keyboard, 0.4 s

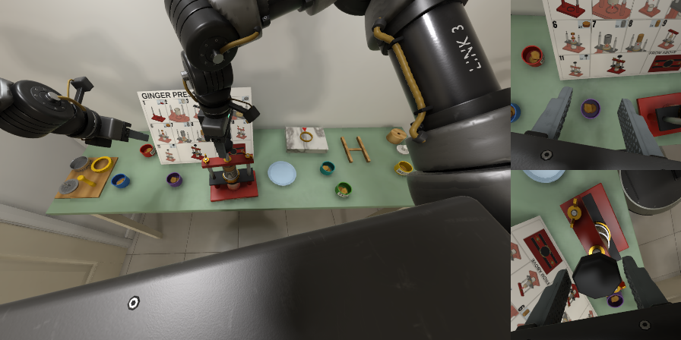R -87 376 316, 0 100 0, -11 0 -99, 60. L -352 370 345, 11 85 52, 98 0 -22, 53. Base. Camera 648, 0 85 52, 100 0 0

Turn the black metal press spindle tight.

R> a1 s1 q33
